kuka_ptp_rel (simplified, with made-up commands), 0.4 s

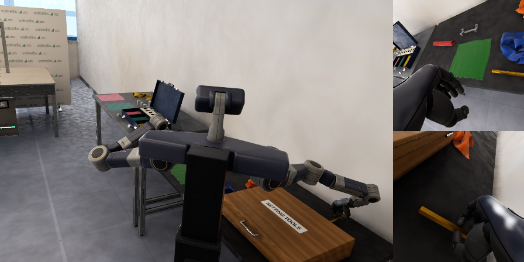R joints 48 79 99 29 -61 -95 -123, 413 -618 881, 0 -1 -100, 73 68 -1, 2, tips 18 34 107, 18 57 108, 6 45 63, -10 43 56, -22 41 51. L joints 85 80 -58 131 81 -90 33, 367 269 1098, 0 0 -100, -99 13 0, 25, tips 15 -27 124, 21 -66 125, 4 -67 125, -13 -67 121, -28 -69 109. Torso joints 599. Base. Camera -1069 -135 1799, 92 18 -35, 22 -97 8

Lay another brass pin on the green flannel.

R: PTP_REL {A1 -6.17, A2 0.36, A3 0.48, A4 7.24, A5 1.46, A6 0.21, A7 0.18}
R: GRIP(0.3)
R: SET_thumb({thumb_x 0.5, thumb_y 0.7, thumb_z -0.9})
R: SET_index({index_x 0.5, index_y -1.0, index_z 0.0})
L: PTP_REL {A1 0.03, A2 0.02, A3 0.06, A4 0.07, A5 0.05, A6 -0.02, A7 0.04}
L: GRIP(24.9)
